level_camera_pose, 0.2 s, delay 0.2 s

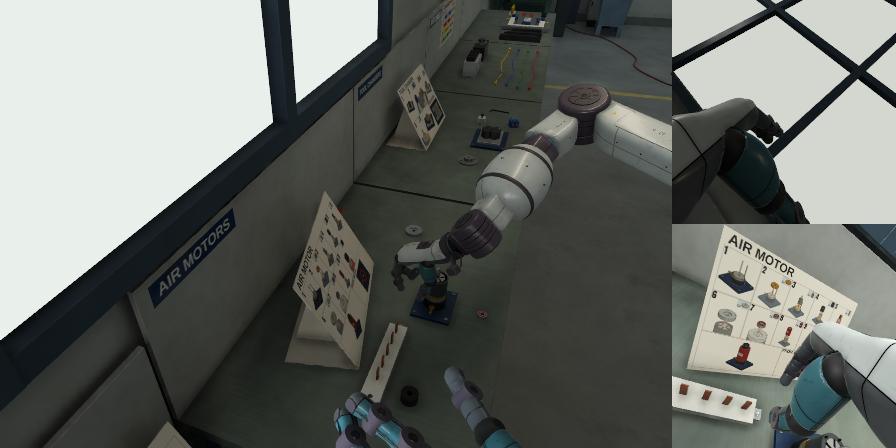R 167 837 900, -7 100 4, -81 -8 58, 21, tips 21 27 153, 23 81 155, 9 55 93. L 65 402 280, -51 -17 84, 75 39 53, 119, tips 21 13 152, 30 -130 154, 6 -130 154. Base. Camera 1003, -1 58 82, 100 2 0
R542709475493600504419492558021t500500500i500500500m500500500 L516600320449483584575539553119t500500500i500500500m500500500 B500500500

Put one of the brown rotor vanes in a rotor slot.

R540710473491600503415491552004t501516498i502486497m500500497 L516601320449483584575539553119
